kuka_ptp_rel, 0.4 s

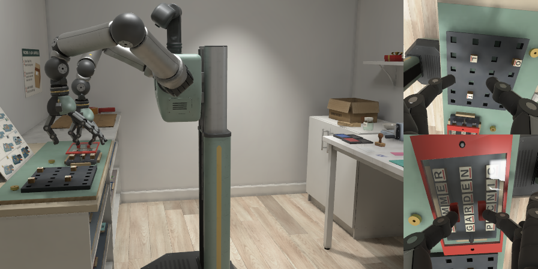R joints 118 11 -117 112 -61 19 8, 445 -19 94, -1 0 -100, -100 -1 1, 34, tips 0 -27 144, 23 86 142, 0 24 146, -23 79 144. L joints 140 54 -135 113 -80 26 -40, 458 350 180, -6 1 -100, 100 1 -6, 43, tips 0 31 145, 23 -103 129, 0 -30 146, -23 -102 129. Torso joints 657. Base. Camera 216 1772 454, -15 -97 -19, -99 16 0

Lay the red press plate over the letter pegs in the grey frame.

R: PTP_REL {A1 -0.70, A2 -0.09, A3 -0.41, A4 -0.11, A5 0.27, A6 -0.78, A7 -0.12}
R: GRIP(19.7)
L: GRIP(43.9)
